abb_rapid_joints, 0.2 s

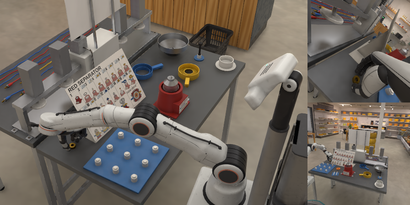R joints -7 59 52 -66 91 81, 803 -43 786, 0 -1 -100, 4 -100 1, 40, tips 22 36 177, 34 97 178, 9 97 178, -14 57 94, -30 55 85. Torso joints 424. Base. Camera -19 950 2086, 29 -71 -65, -93 -38 0
MoveAbsJ [-7.3,59.4,52.2,-65.7,90.5,81.0], vmax, fine, tool0;
g_MoveTo 39.9;
Set_thumb [21.5,36.1,176.6];
Set_index [33.5,97.3,178.0];
Set_middle [8.9,97.2,178.2];
Set_ring [-13.8,57.0,94.2];
Set_little [-30.5,55.1,84.9];
Set_torso [424.4];
Set_base [0.0,0.0,0.0];

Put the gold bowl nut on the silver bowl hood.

MoveAbsJ [-7.3,59.7,52.3,-65.6,90.2,81.4], vmax, fine, tool0;
g_MoveTo 39.7;
Set_thumb [21.6,36.3,176.5];
Set_index [33.5,97.1,177.7];
Set_middle [9.2,96.7,177.5];
Set_ring [-13.9,57.4,93.9];
Set_little [-30.2,55.1,85.0];
Set_base [0.0,0.2,0.0];
